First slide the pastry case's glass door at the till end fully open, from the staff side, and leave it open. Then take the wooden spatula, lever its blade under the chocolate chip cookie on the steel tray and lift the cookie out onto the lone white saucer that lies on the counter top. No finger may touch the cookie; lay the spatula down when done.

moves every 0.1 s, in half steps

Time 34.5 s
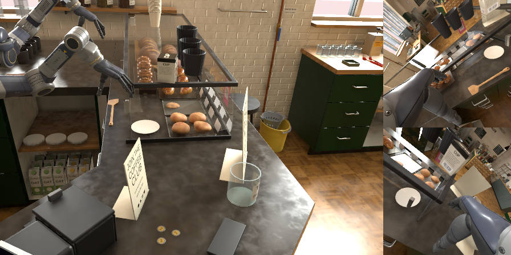C529 R434622535500600500599500517096t515488623i521606624m504606625r487607622l472604602e356621550 L382598651500600500401500483096t515512623i521394624m504394625r487393622l472396602e299596664

R497498497 L497498497
Lt507496501i500497499m500499500
Lt537473501i501491496m500491499r500496499
Lt558443487i503475486m500478495r498487495l497496497
Lt552417467i505469479m500461482r496472485l494491493
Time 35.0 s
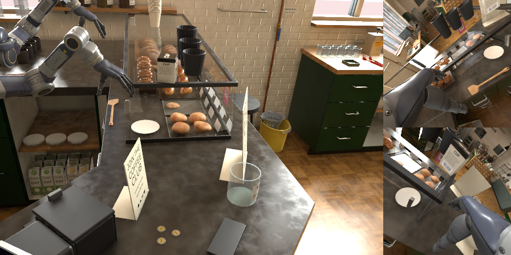C529 R434622535500600500599500517096t515488623i521606624m504606625r487607622l472604602e356621550 L382598651500600499401500483090t550490624i522386621m504384624r487389620l471395602e299596664

R499500497 Lt512411453i505470475m500464479r496469480l490484486
Lt487436463m500480487r497478484l491484485
Li501496496m500493494r499491492l494492492
Lt488490495i501499498m501501501l497497497
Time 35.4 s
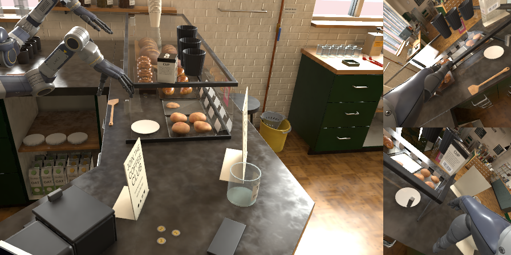C529 R434622535500600500599500517096t515488623i521606624m504606625r487607622l472604602e356621550 L382598651500600499401500483032t564401577i526359600m504350606r483358601l462381591e299596664

Lt493502506i501508507m501530517r500513510l499501501
Lt491510513i502519515m501585512r503556520l502525513
Lt484517516i502523516m501605470r506597494l511567505
Lt478518512i502516510m501576442r506588452l516578472
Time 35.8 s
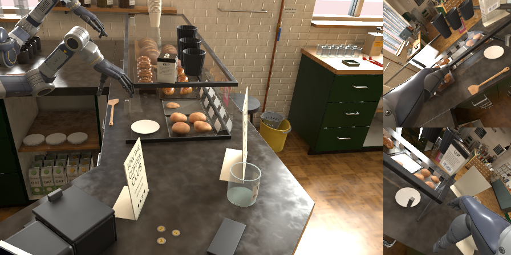C529 R434622535500600500599500517096t515488623i521606624m504606625r487607622l472604602e356621550 L382598651500600499401500483000t551408589i528379617m505432618r486414620l466410605e299596664

Lt482513507i501508503m501529447r504550443l513554453
Lt490507502i501502500r501510460l507517459
Lt497502499i500501500m500500493l503500484
Lt499502500i500499499r500499494l501499494
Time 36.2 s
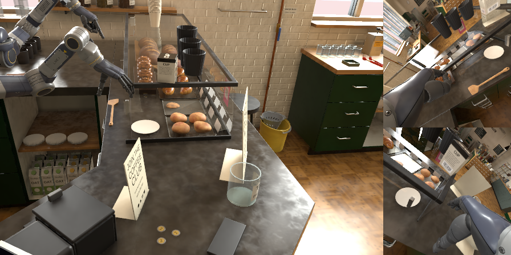C529 R434622535500600500599500517096t515488623i521606624m504606625r487607622l472604602e356621550 L382598651500600499401500483000t533420595i529392623m506460565r490463561l478463558e299596664

R494496484501502498500 L503502484501500498500t500502500l500499497
R487490464502502496500 L508506462502498494500l500500498
R480484439501504494500 L515508435502496490500t500501500l500500499
R473478415501506492500 L523512410504496486500e518494499
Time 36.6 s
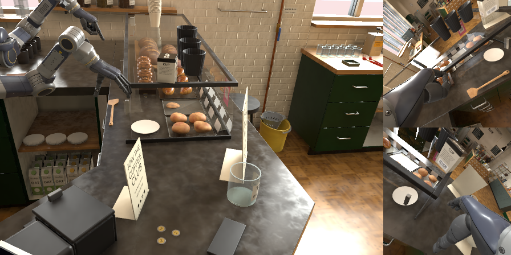C529 R432620528503600500599497515096t515488623i521606624m504606625r487607622l472604602e357621549 L384599644504600501402504482000t533422595i528393624m506460564r490463559l478463555e301596664

R468474402501508492500e519484491 L526516398504496486500e536494498
R469474400501508492500e514462497 L525518395504496486500e555504498
R471474401499508491500e511444500 L527520396504496484500e584518492
R471474401499508491500e518444493 L526518398504494484500e602522485
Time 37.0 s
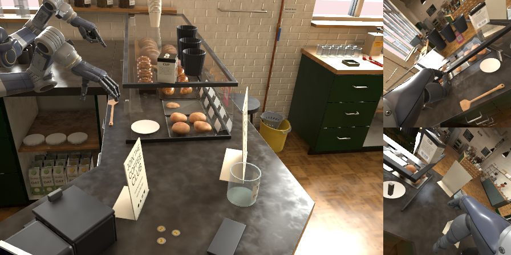C529 R426614507510599501599490509096t515488623i521606624m504606625r487607622l472604602e361613548 L391603621515599505403515479000t533422595i528393624m506460564r490463559l478463555e313597663

R475474400500510489500e530450480 L527516396503494484500e609516473
R480474398500510489500e531442474 L528518394502496486500e605504462
R488472397500510489500e536442466 L528518394504496486500e600492454
R492470397498510488500e545456452 L525518395504494484500e593478446
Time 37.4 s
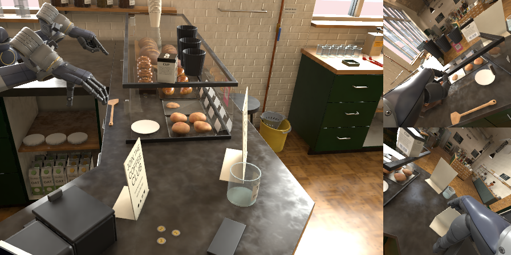C529 R422608485518598501598481501096t515488623i521606624m504606625r487607622l472604602e368601542 L398607599526596508407527476000t533422595i528393624m506460564r490463559l478463555e336597655

R494472397498510488500e548464444 L525518395504496484500e581464437
R494472397499510487500e546464439 L527518396504496484500e574454427
R494470397499510487500e543464436 L526518398504494484500e575460417
R493470399498510488500e538466431 L526518398503494484500e572472407
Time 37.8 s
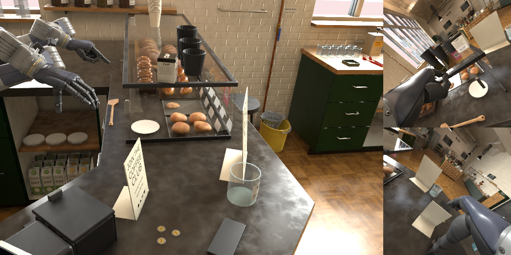C529 R422602462528596498596472494096t515488623i521606624m504606625r487607622l472604602e378592528 L405612576536592513412539473000t533422595i528393624m506460564r490463559l478463555e354588639

R494472402498510488500e532470431 L526518398502496486500e568484403
R495474404499510487500e531478428 L524518404504496486500e558492399
R495478424498508488500e525492437 L519514421503498488500e542498416
R495484450499506493500 L512510446502498490500e525502441
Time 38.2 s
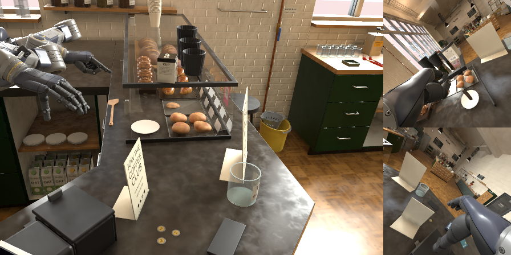C529 R422596441536593495592464488096t515488623i521606624m504606625r487607622l472604602e385586513 L412615555545588516417548471000t533422595i528393624m506460564r490463559l478463555e367586618

R495490476500504496500 L505506474e512502466
hold
R496496505
hold
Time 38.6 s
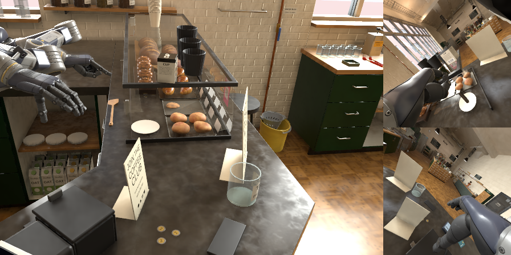C529 R422595438537593495592462486096t515488623i521606624m504606625r487607622l472604602e385586510 L413616552547587517418550471000t533422595i528393624m506460564r490463559l478463555e368586613

L497498501
hold
hold
R496498500 L496498500
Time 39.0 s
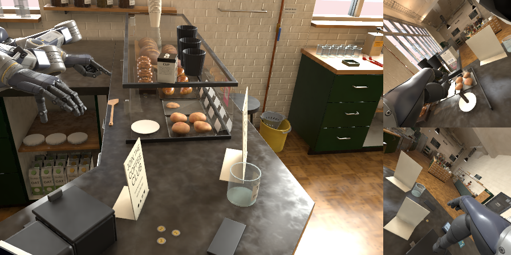C529 R422595438537593495592462486096t515488623i521606624m504606625r487607622l472604602e385586510 L413616552547587517418550471000t533422595i528393624m506460564r490463559l478463555e368586613

hold
hold
L497498501
R496502500 L497502501
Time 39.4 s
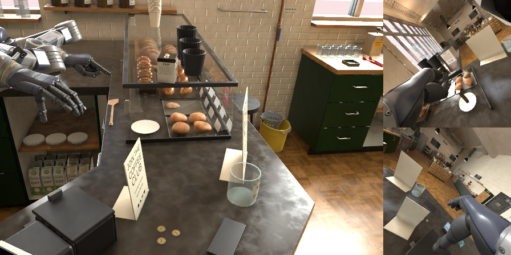C529 R422595438537593495592462486096t515488623i521606624m504606625r487607622l472604602e385586510 L412616552547587517418550471000t533422595i528393624m506460564r490463559l478463555e368586613

R496510500e500516500 L497512501e499514502
R497524501e499530502 L497524501e499528502
R499534502e499540502 L497534501e499538502
R499544502e501546503 L497544501e502546501
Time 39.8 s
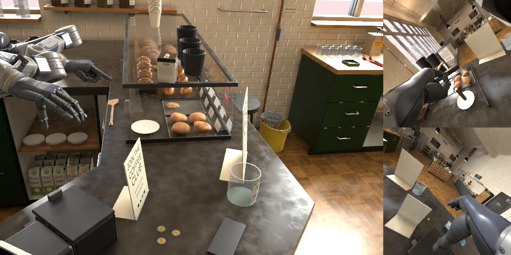C529 R422602438537593495592462486096t515488623i521606624m504606625r487607622l472604602e385591510 L412623552547587517418550471000t533422595i528393624m506460564r490463559l478463555e368591613

R497552501e503552503 L497554501e504550502
R496548500e501548503 L497548501e502546501
R496544500e501544503 L497542501e499544502
R495540502e499544502 L497540503e499544502
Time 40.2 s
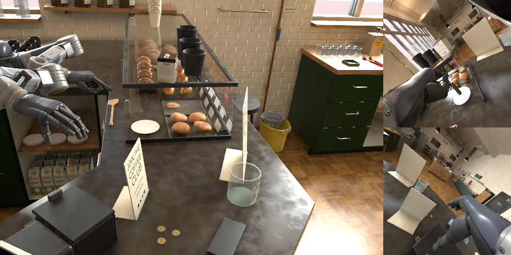C529 R421613437537593495592462486096t515488623i521606624m504606625r487607622l472604602e386601510 L412634552547587517418550471000t533422595i528393624m506460564r490463559l478463555e369601613

R497538503e499544502 L497540503e499544502
R497540501e499546502 L497542501e500544500
R497544501e501546503 L497544501e500546500
R497540501e501544503 L497540501e500544500
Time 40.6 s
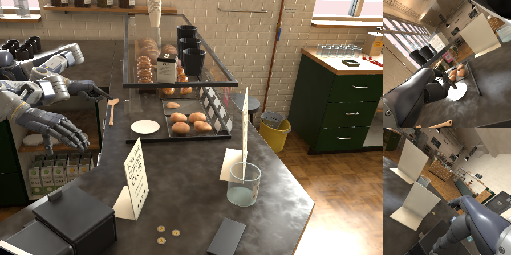C529 R421623438537593495592462486096t515488623i521606624m504606625r487607622l472604602e386611510 L412644552547587517418550471000t533422595i528393624m506460564r490463559l478463555e369611613

R497538501e500542500 L497538501e500542500
R497538501e500544500 L497540501e500542500
R497540501e500544500 L497540501e500542500
R497536501e499542502 L497536501e499540502
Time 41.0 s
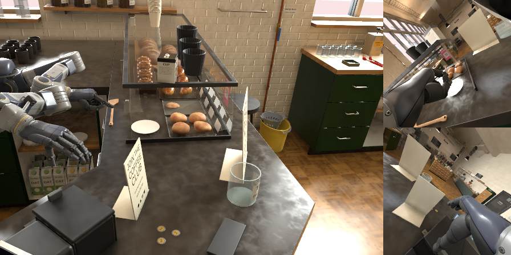C529 R421632438537593495592462486096t515488623i521606624m504606625r487607622l472604602e386621510 L412653552547587517418550471000t533422595i528393624m506460564r490463559l478463555e369621613

R497528501e498538499 L497528501e497536501
R497516501 L497518501e498524504
hold
hold
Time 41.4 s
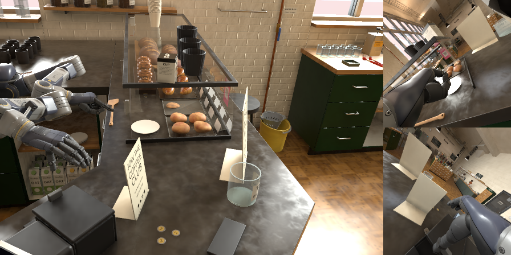C529 R421635437537593495592462486096t515488623i521606624m504606625r487607622l472604602e385625509 L412656552547587517418550471000t533422595i528393624m506460564r490463559l478463555e368626613

hold
L497500501
hold
L503500503
L518504510
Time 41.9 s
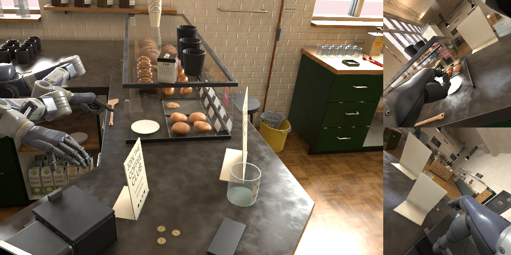C529 R421635437537593495592462486096t515488623i521606624m504606625r487607622l472604602e385626510 L413656552547587517418550471000t533422595i528393624m506460564r490463559l478463555e368626614

L535508515
L546510520
L548510525
L536508528e491506527
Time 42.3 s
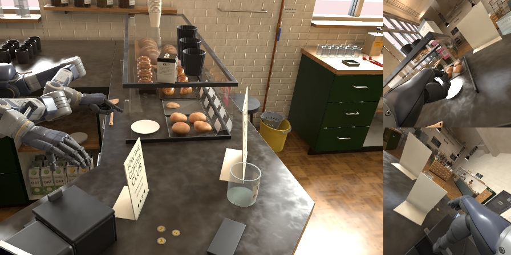C529 R422635438537593495592462486096t515488623i521606624m504606625r487607622l472604602e385626510 L423658556547587517418550471000t533422595i528393624m506460564r490463559l478463555e368629617

L519504536e486500533
L500500552e478502547
L488498569e467504562
L483498591500496500500i499497498e454506578
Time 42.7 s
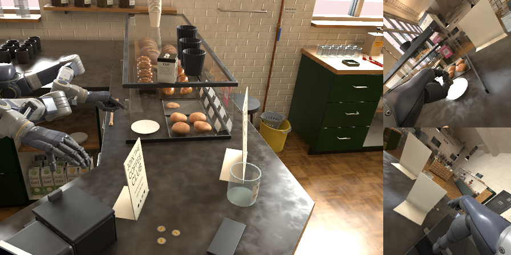C529 R421635437537593495592462486096t515488623i521606624m504606625r487607622l472604602e385625509 L424659566547587516418550472000t533422595i531394624m506460564r490463559l478463555e363629628

L480500607i498496498e440506585
L480500613498494499500i497496497e428508587
L481500611i497495496e422514580
L480500609500496500500e422540575
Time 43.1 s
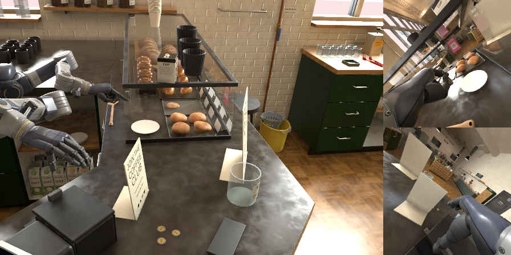C529 R421635438537593495592462486096t515488623i521606624m504606625r487607622l472604602e385626510 L421659589547587517419550470000t533422595i531393624m506460564r490463559l478463555e347630646

L480500609500494500500i496495495e421552568
L482498610i496495495e411540560
L482496610500494500500i495498497e407526550
L480498609i496497497e405524540
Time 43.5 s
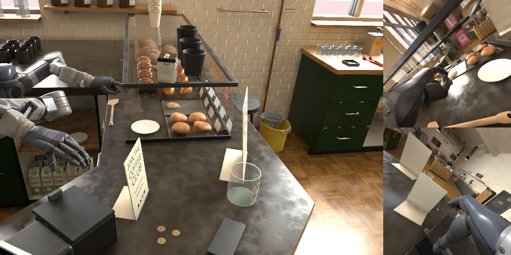C529 R422635438537593495592462486096t515488623i521606624m504606625r487607622l472604602e385626509 L417659612546587518419550469000t533422595i529391619m506460564r490463559l478463555e328639660

L480498609499494497500i496497499e403526533
L480498609499494497500e407526524
L480496609e413526515
L480498609500494500500i497498500e423520508
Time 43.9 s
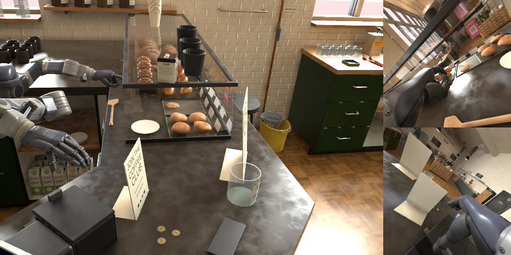C529 R421635438537593495592462486096t515488623i521606624m504606625r487607622l472604602e385626509 L413659635546587519420550467000t533422595i528390619m506460564r490463559l478463555e307644665

L480498609e431520503
L482498603i498498501e441518501
L483498591499496497500e455512498
L487500566i498498501e470508498
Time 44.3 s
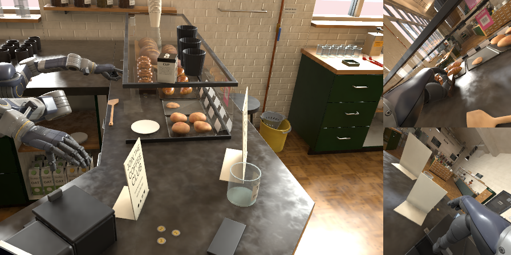C529 R421635438537593495592462486096t515488623i521606624m504606625r487607622l472604602e386626510 L409659657546587520421550466000t533422595i528390620m506460564r490463559l478463555e293648665

L492498544i498499501
L494498530500498500500
L495498522i499499501
L497500512i499499500
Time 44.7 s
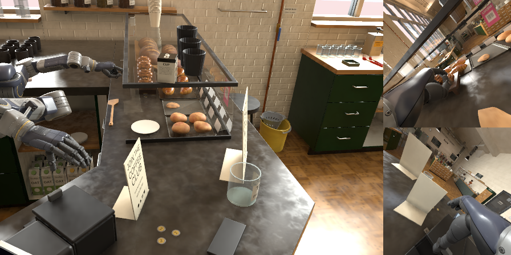C529 R421635438537593495592462486096t515488623i521606624m504606625r487607622l472604602e386626510 L408659664546586521421550465000t533422595i528390621m506460564r490463559l478463555e290648665

hold
Li499497499
hold
L497500497i498497499
L493500482499498502500
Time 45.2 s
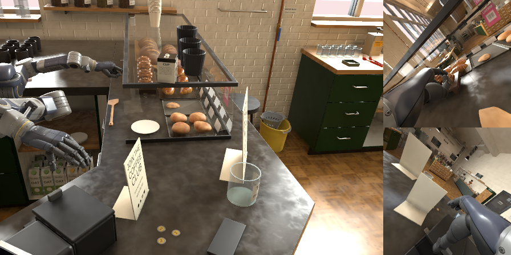C529 R421635438537593495592462486096t515488623i521606624m504606625r487607622l472604602e386626510 L408659664546586521421551465000t533422595i529389622m506460564r490463559l478463555e290649665

L482502466498500504500
L464504452497506507500i500501500
L452504449496508509500i501502500e472488495
L460502461497506507500i502502500e474484495
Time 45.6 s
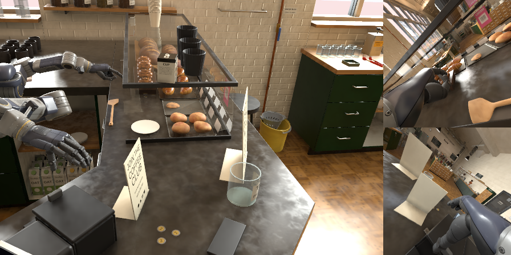C529 R421635438537593495592462486096t515488623i521606624m504606625r487607622l472604602e386626510 L401660655543589518418546467000t533422595i528389621m506460564r490463559l478463555e286647664

L475502476i501501500
hold
R500500500 L497500497499500502500
hold
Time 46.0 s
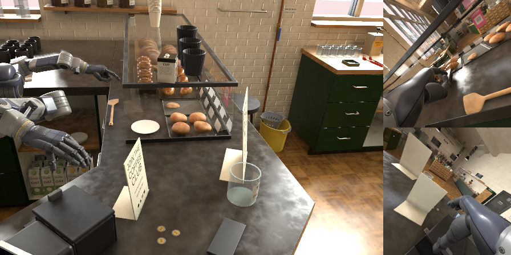C529 R421635438537593495592462486096t515488623i521606624m504606625r487607622l472604602e386626510 L398661652541590516417544467000t533422595i529390621m506460564r490463559l478463555e284646664

hold
hold
Lt499509511i497501501m500499501
Lt495536528i493502502m500499504r500499501
Lt490565531i489504502m500498507r500500502l501499501
